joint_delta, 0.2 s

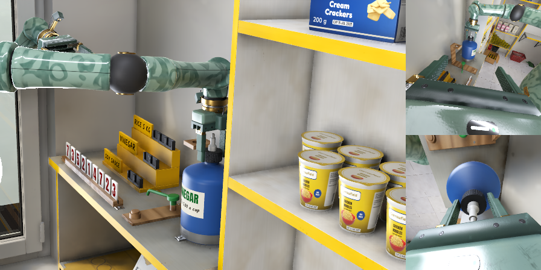R joints 93 36 -99 53 -116 99 -108, 597 -346 1043, 0 -1 -100, 100 8 0, 62. L joints 32 31 0 117 -113 97 -64, 444 153 1219, 25 -93 -28, -97 -24 -5, 110. Torso joints 413. Base. Camera -298 -1544 1539, 56 78 -28, 82 -57 5

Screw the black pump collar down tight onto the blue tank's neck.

R502502499501501500220500 L502500500500500501501500 T499 B500500500
